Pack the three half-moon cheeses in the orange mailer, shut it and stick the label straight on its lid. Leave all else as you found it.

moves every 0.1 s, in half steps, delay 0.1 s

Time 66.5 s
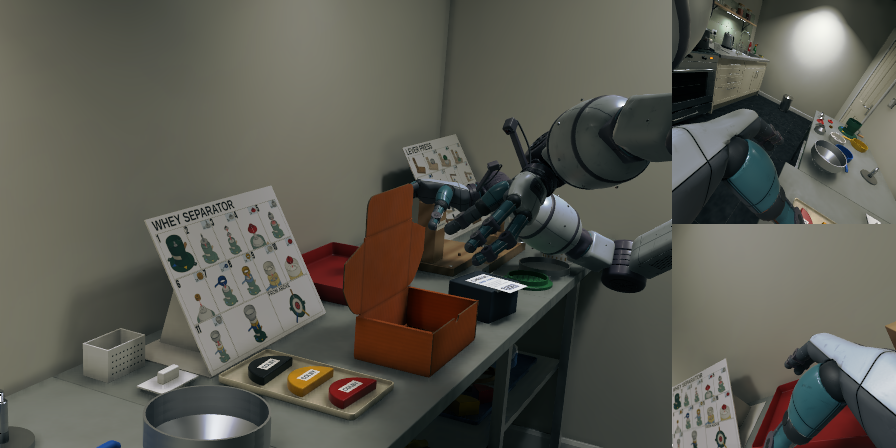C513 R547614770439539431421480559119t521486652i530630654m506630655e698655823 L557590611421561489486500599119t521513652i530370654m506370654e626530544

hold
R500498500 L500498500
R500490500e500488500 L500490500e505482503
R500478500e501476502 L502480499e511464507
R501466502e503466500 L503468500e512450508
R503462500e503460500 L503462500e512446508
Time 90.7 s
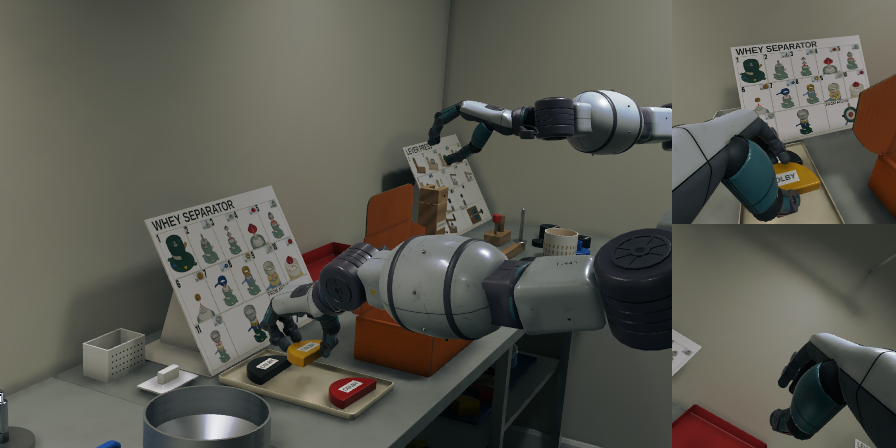C513 R563572753441574532435433535036t521530654i530586654m506586654e711557789 L495642620512588545589510456045t523476653i530415653m506406655e598577511

L514492501500494500500
L532484505500488500500
L556472508500482500500e532496461
L576462510500476500500e547510456
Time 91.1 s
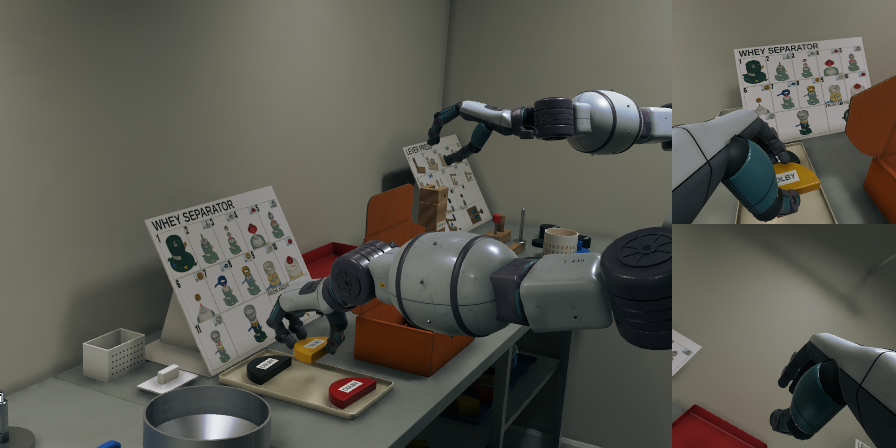C513 R563572753441574532435433535036t521530654i530586654m506586654e711557789 L499640621509588546592511461045t523476653i530415653m506406655e599576509

L589458517499470498500e552520460
L594458526499466498500t499491499i500500501m500508498
L590462540500466500500
L581470555500464500500
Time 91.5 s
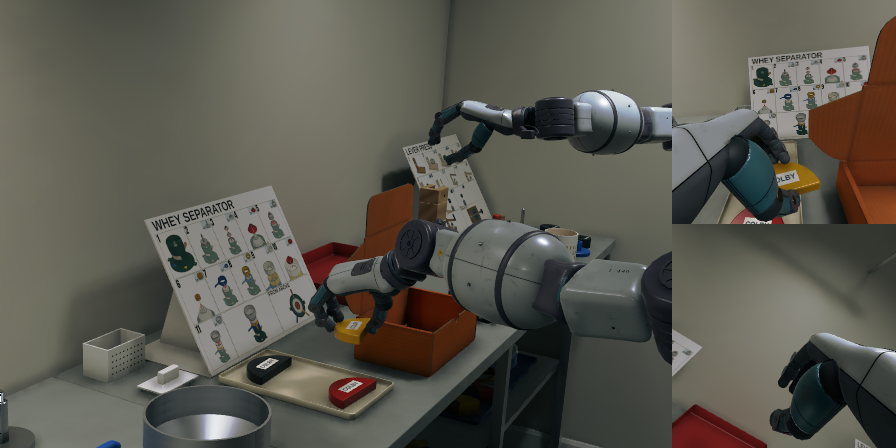C513 R563572753441574532435433535036t521530654i530586654m506586654e711557789 L519630626498588547598511485045t522476653i530415654m505406655e611582501

L570480572499464498500
L560490588499464498500
L553496599499464498500e496596612
L551500603499464498500e493592627
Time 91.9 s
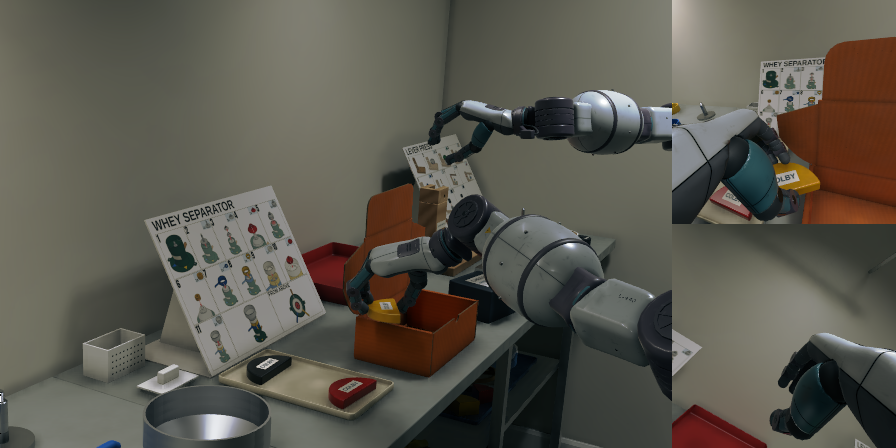C513 R563572753441574532435433535036t521530654i530586654m506586654e711557789 L530627640487588545599511508045t522476653i530415654m505406655e614595510

L550498604497466500500e495584639
L551500606497466500500e497574647
L550502604499466498500e501564652
L550506604497466497500e503554655
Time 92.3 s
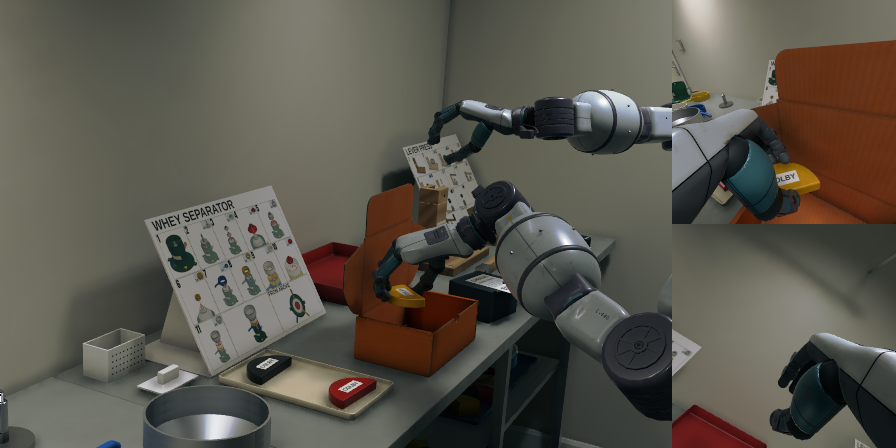C513 R563572753441574532435433535036t521530654i530586654m506586654e711557789 L540626662475588540593510535045t522476653i530415654m505406655e613615544

L541526588496472498500e511542626
L528552562497482500500e519530583
L515576531499490498500e525524537
L505580512e525518508
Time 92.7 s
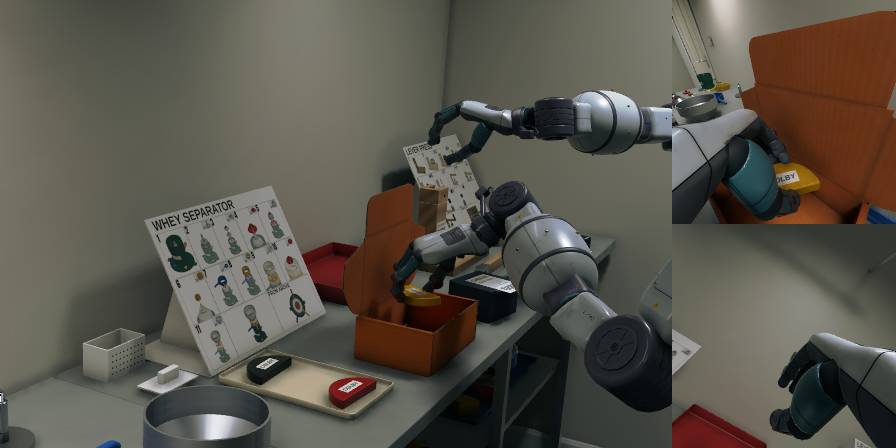C513 R563572754441574532435433535036t521530654i530586654m506586654e711557789 L546635675470589535587510548045t522476653i530415654m505406655e617622562

L498578501e522512495
L497574500e521510491
L500564500e518510493
L501546502e512508495
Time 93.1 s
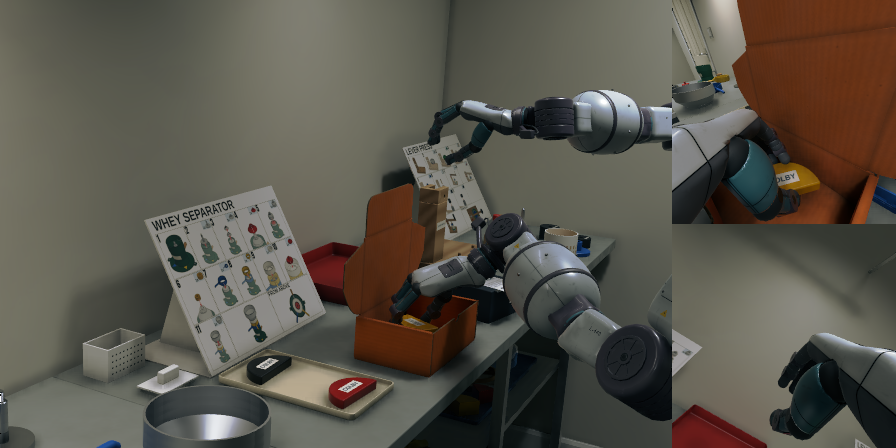C513 R563572753441574532435433535036t521530654i530586654m506586654e711557789 L545650676470589535587510549045t522476653i530415654m505406655e621625561

L503528500t498491499
hold
hold
hold
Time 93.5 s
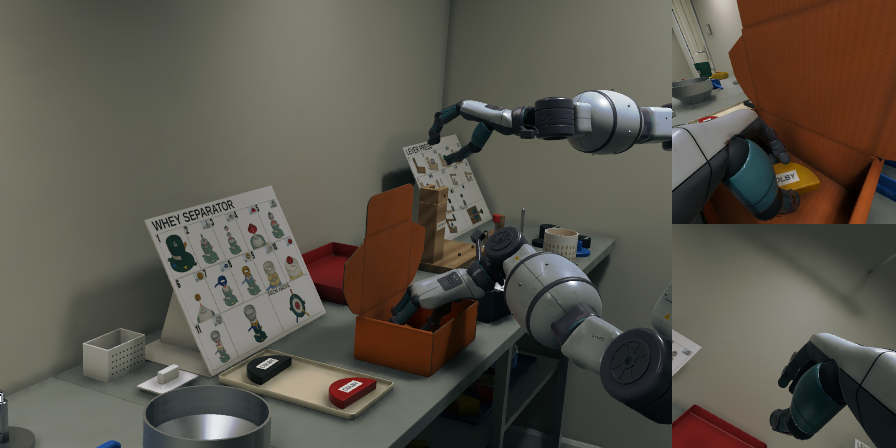C513 R563572753441574532435433535036t521530654i530586654m506586654e711557789 L546653676470589535587510549045t522476653i530415654m505406655e622625561

hold
Lt499496499m500504499
Lt500501500m500500501
Li500499500m500499500
hold
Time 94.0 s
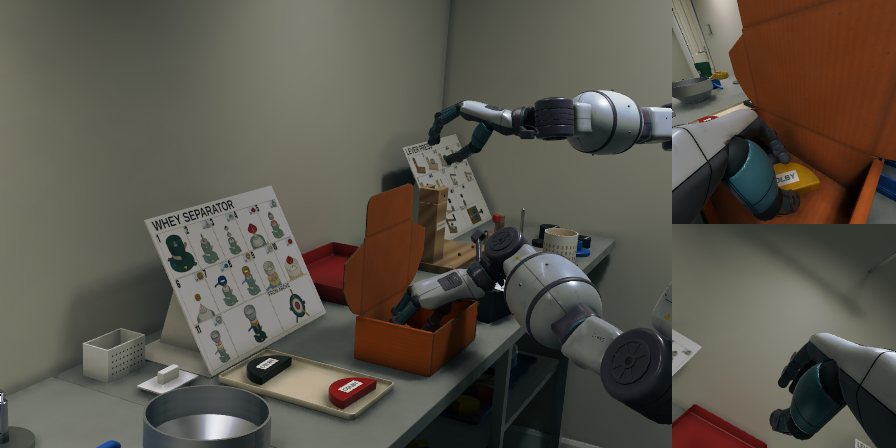C513 R563572753441574532435433535036t521530654i530586654m506586654e711557789 L546653676470589535587510549046t522477653i530415654m505406655e622625561

Lt500501500i500498500m500499499
Lt500502500i500497500m500498500
Lt500505500i500492501m500495500
Lt500507500i500483501m500493500
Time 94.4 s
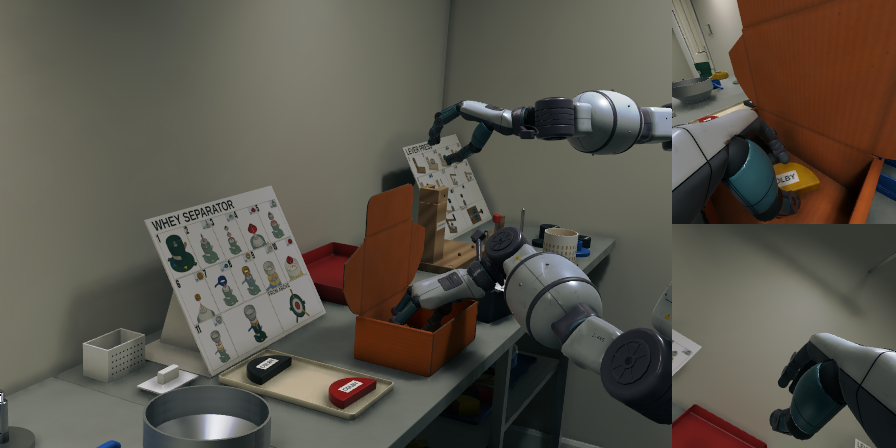C513 R563572753441574532435433535036t521530654i530586654m506586654e711557789 L546653676470589535587510549050t522479653i530414654m505403655e622625561

Li500481500
Li500491499m501498499
Li500499500m501501500
L500500500i500503500m501502500
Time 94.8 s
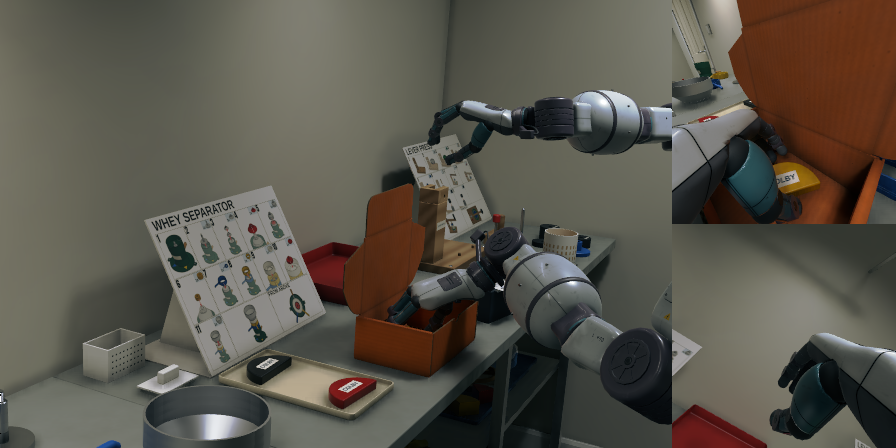C513 R563572753441574532435433535036t521530654i530586654m506586654e711557789 L546653676470589535587510549067t522485653i530396654m505397655e622625561

Lm500501500
hold
L500486500
L500464500
L498436501
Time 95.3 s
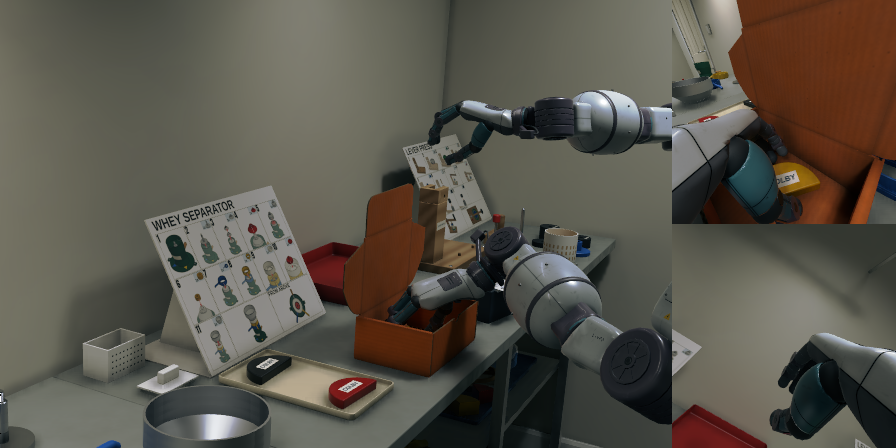C513 R563572753441574532435433535036t521530654i530586654m506586654e711557789 L546652676470589535587510549066t522485653i530399654m506399655e622625561

L498416501e472484510
L496402495498502501500e464478504
L490400485498506501500e462474492
L479426455499514498500e471472452
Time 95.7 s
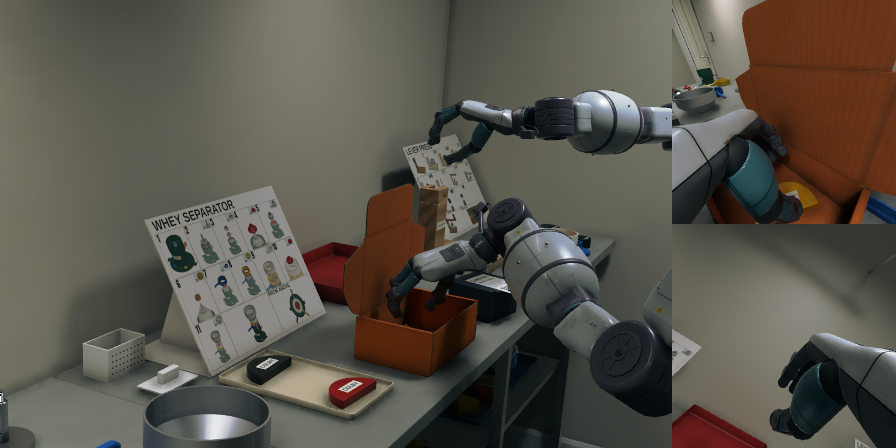C513 R563572753441574532435433535036t521530654i530586654m506586654e711557789 L545634675470589535587511548066t522485653i530399654m506399655e616621561

L463460424502524499500e479462398
L453490399502530499500e491452360
L450500389502532499500e498442349
L448500390501532502500e502430351
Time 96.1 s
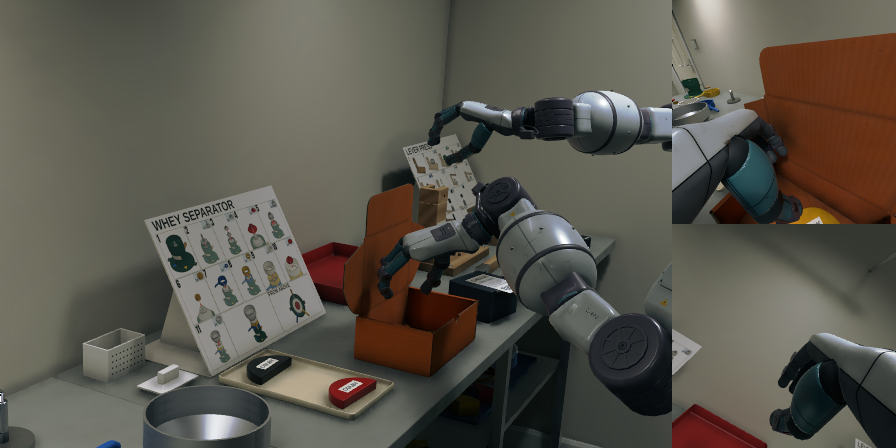C513 R563572753441574532435433535036t521530654i530586654m506586654e711557789 L538627660477589539594510532066t522485653i530399654m506399655e613612537

L451502393501534502500e505420356
L447502398503534500500e506412368
L443504399502534499500e504406382
L430508412502532499500e494412411
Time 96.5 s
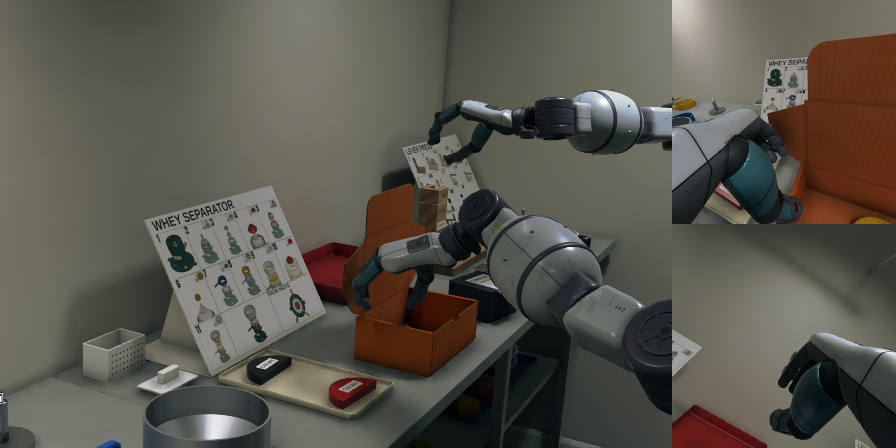C513 R563572753441574532435433535036t521530654i530586654m506586654e711557789 L530627641485589543599510513066t522485653i530399654m506399655e613600516

L416512432502530499500e482426447
L407520460503526500500e470452486
L402522485503520500500e461474516
L403526502503516500500e455490537
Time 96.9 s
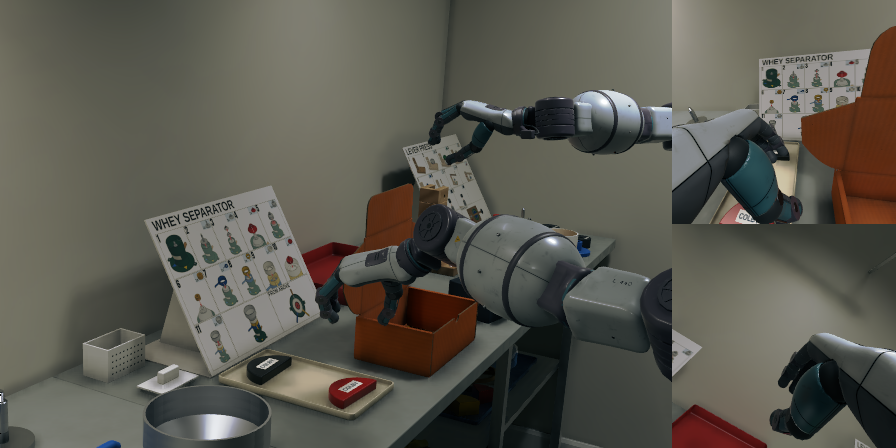C513 R563572753441574532435433535036t521530654i530586654m506586654e711557789 L512630627496589546599510489066t522485653i530399654m506399655e608584506

L405524511501516502500
L406526512501516502500
L406526512501514502500
L406526512500514500500
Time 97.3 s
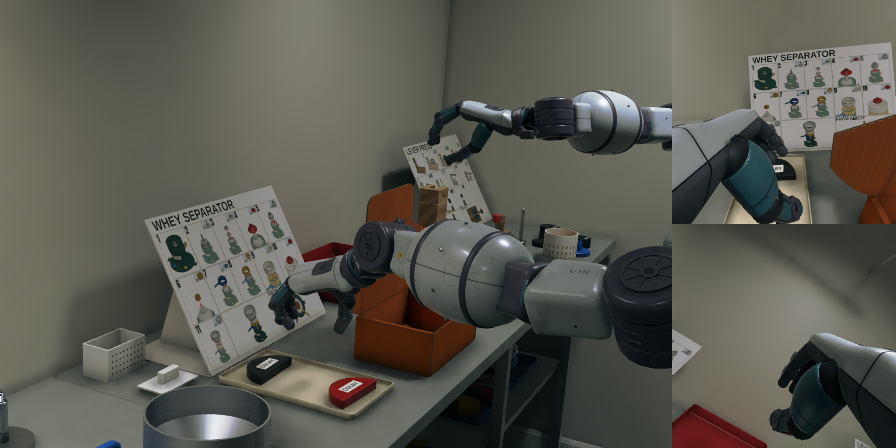C513 R563572753441574532435433535036t521530654i530586654m506586654e711557789 L493635629502588547597510477066t522485653i530399654m506399655e598583517

L408526514500514500500
L419522515501512502500
L439520511500508503500
L463514505498504501500
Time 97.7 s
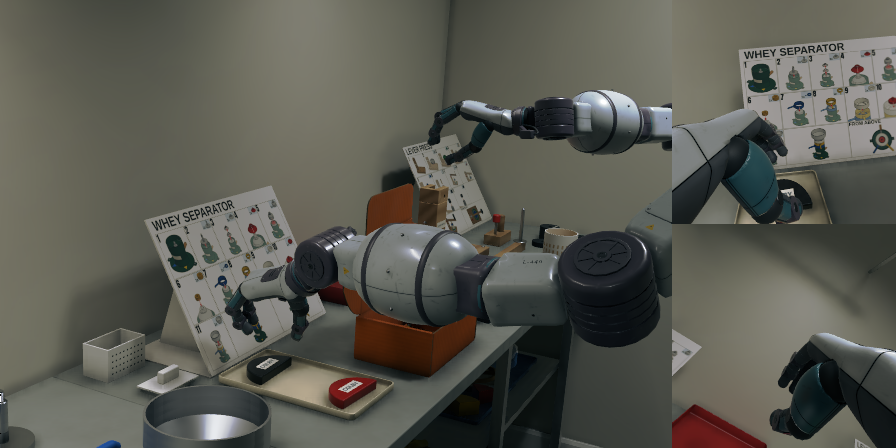C513 R563572753441574532435433535036t521530654i530586654m506586654e711557789 L478639631507588547595509469066t522485653i530399654m506399655e590583529

hold
hold
hold
L500502500501500502500
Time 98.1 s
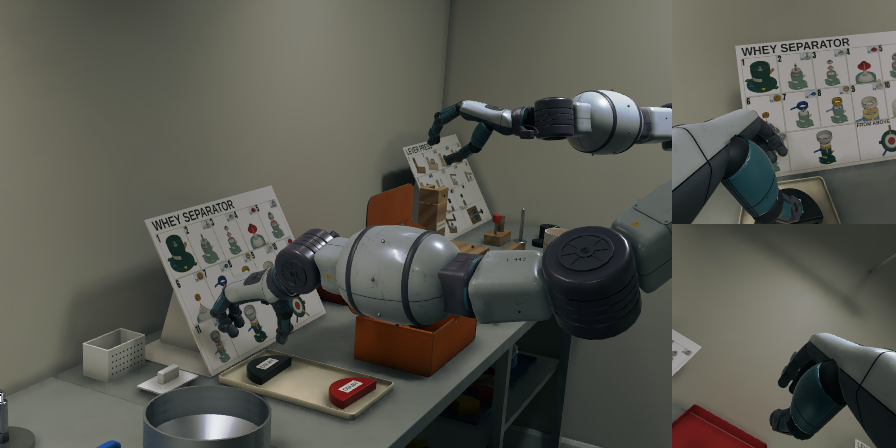C513 R563572753441574532435433535036t521530654i530586654m506586654e711557789 L473641632507589546594510467066t522485653i530399654m506399655e588583534

L500510503500506500500
L501520502500512500500
L504532502500514500500
L507540499500510500500
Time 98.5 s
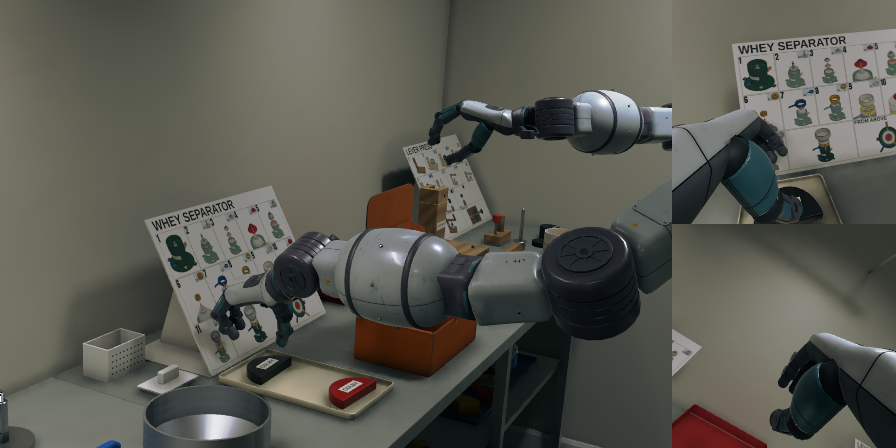C513 R563572753441574532435433535036t521530654i530586654m506586654e711557789 L473643632509588546592510463066t522485653i530399654m506399655e587584536

L510538497500506500500
L515530493
L516524492e510504487
L518520490
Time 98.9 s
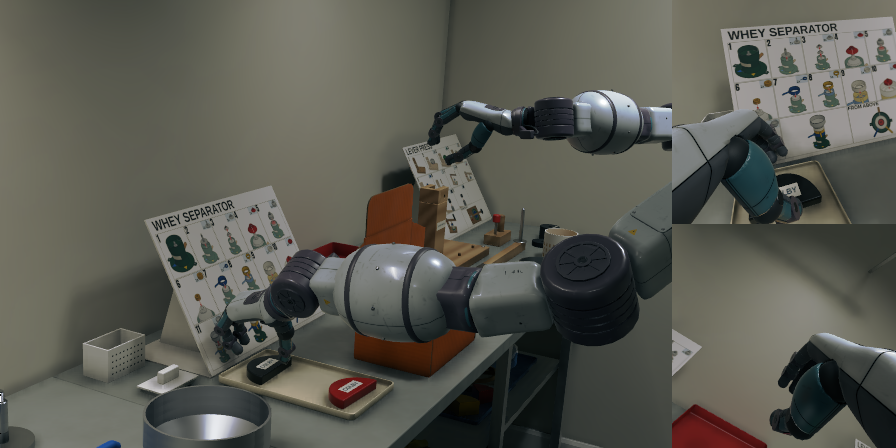C513 R563572753441574532435433535036t521530654i530586654m506586654e711557789 L476651631511588545590510458066t522485653i530399654m506399655e589587536

L515518490
L515520490
L509512495
hold
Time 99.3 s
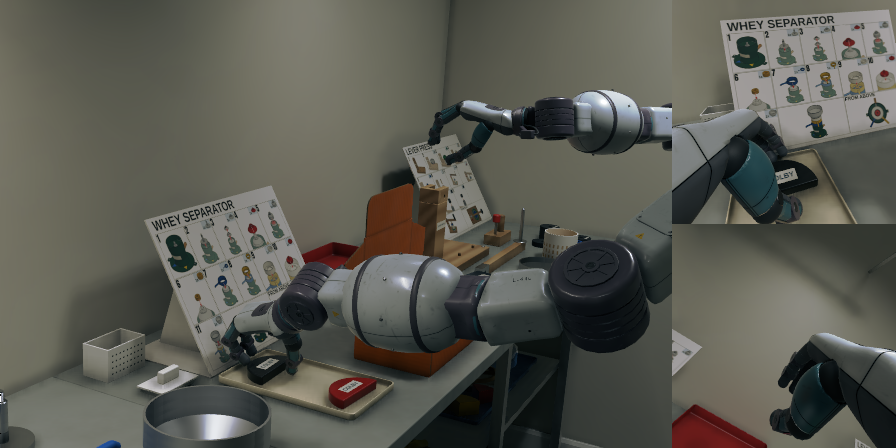C513 R563572753441574532435433535036t521530654i530586654m506586654e711557789 L479655629511588545590510458066t522485653i530399654m506399655e591588534

hold
hold
Lt499497500i500504500m500504500
Lt499493500i500507500m500507500
Lt499490500i500510500m500510500
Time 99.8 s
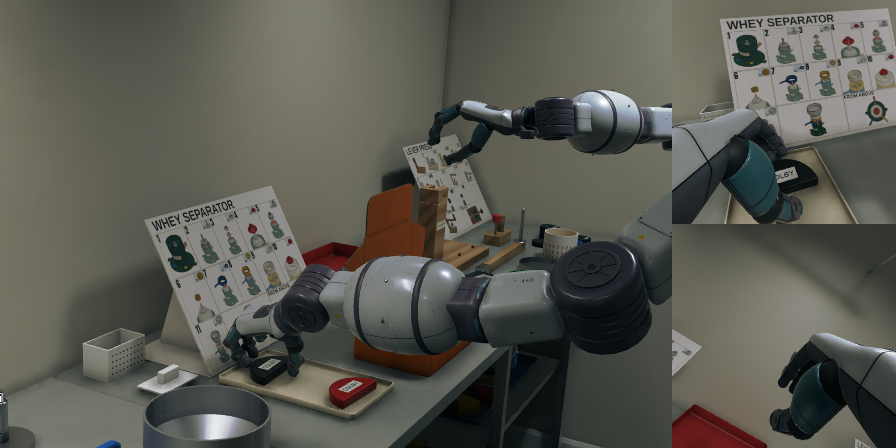C513 R563572753441574532435433535036t521530654i530586654m506586654e711557789 L479655630511588545590510458063t522484653i530401654m506400655e591588534

Lt500489500i500511500m500499500
Lt500501500i500499500m500499500
Lt500499499i500498500m500501499
Lt501495499i500501499
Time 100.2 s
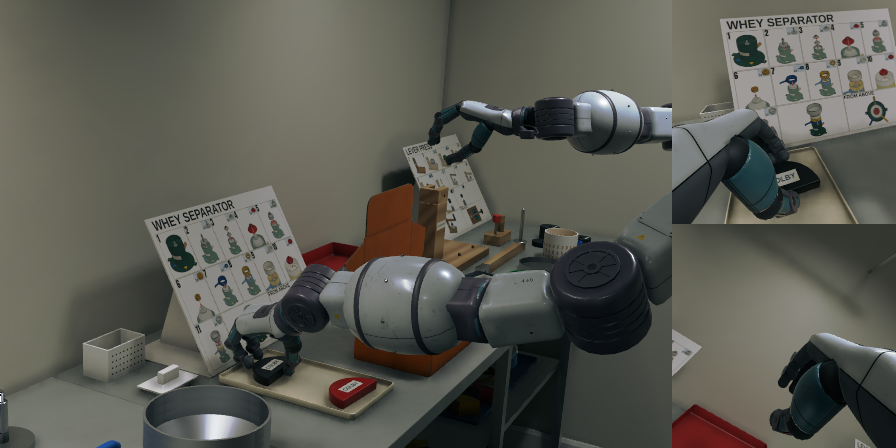C513 R563572753441574532435433535036t521530654i530586654m506586654e711557789 L479654630511588545590510458052t521478654i530407655m506403655e591588534

Lt501491499i500507499m500506499
L500500500
Lm500506499
Lt500492499m500506499
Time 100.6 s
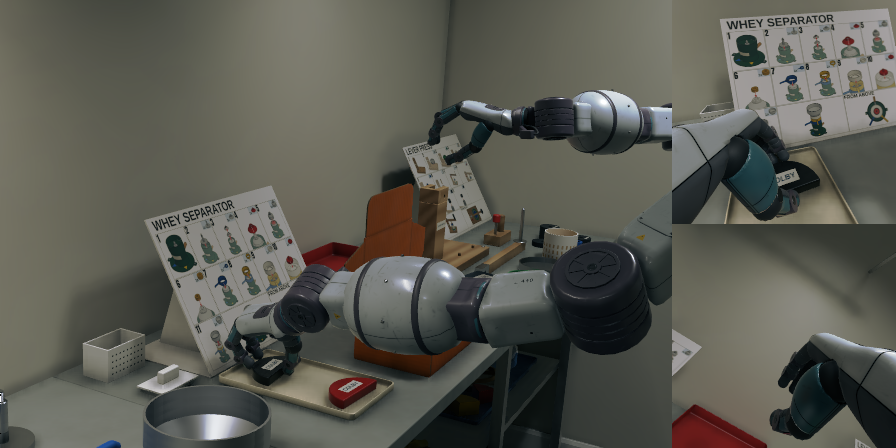C513 R563572753441574532435433535036t521530654i530586654m506586654e711557789 L479655630511588545590510458047t522476653i530410654m506406654e591588534

hold
Lt500491499m500506499
hold
L500494500
L500482500
L500468500
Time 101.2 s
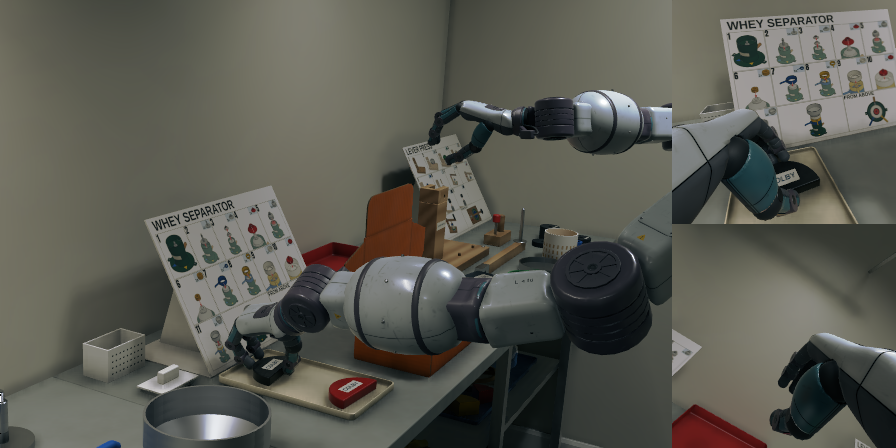C513 R563572753441574532435433535036t521530654i530586654m506586654e711557789 L479654630511588545590510458046t522475653i530412654m505406655e591587533

L500456500
L500454500
L500454500t499492498m501507498
L500466500
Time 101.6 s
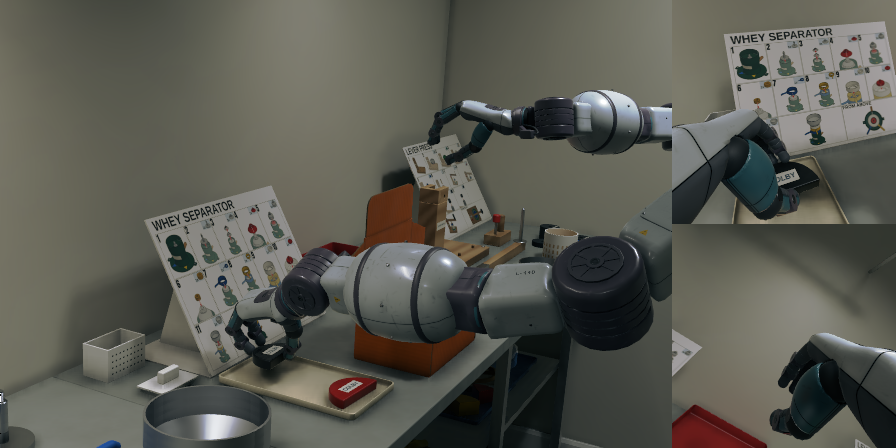C513 R563572753441574532435433535036t521530654i530586654m506586654e711557789 L479645629511589545590510458045t522475653i530413654m505406655e590584530

L500482500
hold
hold
hold
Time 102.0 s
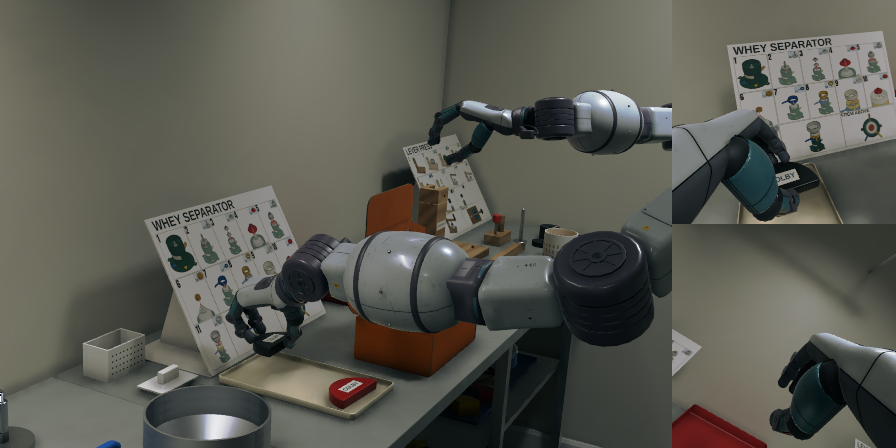C513 R563572753441574532435433535036t521530654i530586654m506586654e711557789 L479642629511588545590510458045t522475653i530413654m505406655e590583530

L519492498500496500500
L545484494500490500500
L575474490500484500500
L595468489500482500500
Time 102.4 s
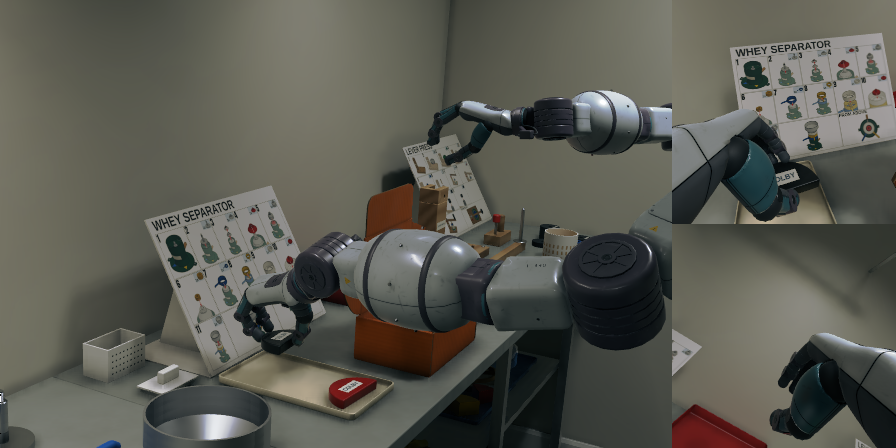C513 R563572753441574532435433535036t521530654i530586654m506586654e711557789 L487639629508589546593510464045t522475653i530413654m505406655e595582521

L606464488500480500500
L609464488500478500500
L610466495500476497500
L609468506500474497500e550510457
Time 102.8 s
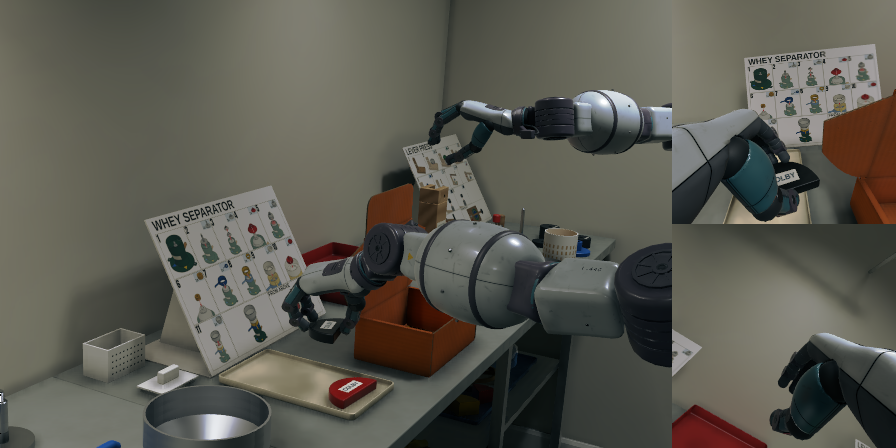C513 R563572753441574532435433535036t521530654i530586654m506586654e711557789 L509632626500589546597511480045t522475653i530413654m505406655e607581505

L602474530499470498500e538534489
L593480556499466498500e526562528
L577490581499464498500e512588571
L562494597499464498500e501596602
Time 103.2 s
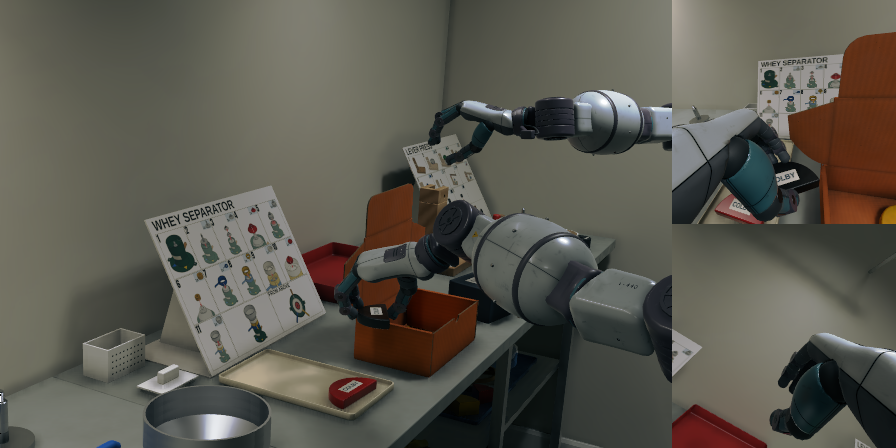C513 R563572753441574532435433535036t521530654i530586654m506586654e711557789 L528627636489588545599511503045t522475653i530413654m505406655e613592508

L552498605499464498500t498492499m501508498e495598626
L551498609499464498500e493592643
L552500610499464498500e495582654
L552500610499464498500e499570659
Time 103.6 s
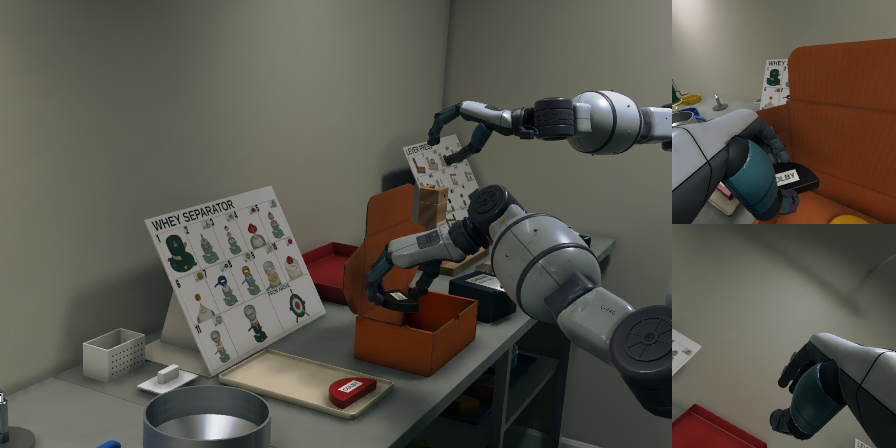C513 R563572753441574532435433535036t521530654i530586654m506586654e711557789 L537626657478588542595510528045t521475653i530413654m506406655e612610535

L550510604497466500500e503558655
L545528595496468498500e512548640
L528552565496480498500e519534593
L512572534499490498500e523522541
